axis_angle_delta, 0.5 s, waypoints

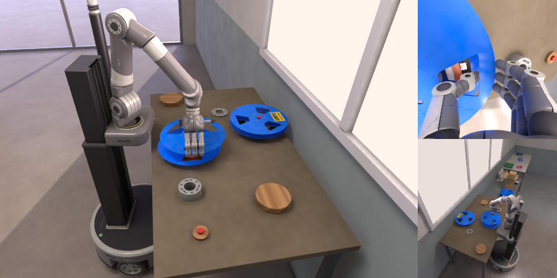R 407 -192 110, 4 -33 -94, 11 -94 34, 29, tips 0 -27 175, 30 24 178, 0 26 178, -30 23 178. Base. Camera 483 -1235 937, -1 81 -59, 100 2 1

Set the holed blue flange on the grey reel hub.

position: -0.9 0.8 -2.0; rotation: 0.18 0.06 0.98 3.8; gripper: 1.5; thumb: 0.0 1.1 -0.3; index: 0.0 -0.5 -0.1; middle: 0.0 -0.7 -0.2; ring: 0.0 -0.5 -0.1
base: 0.0 0.0 0.0
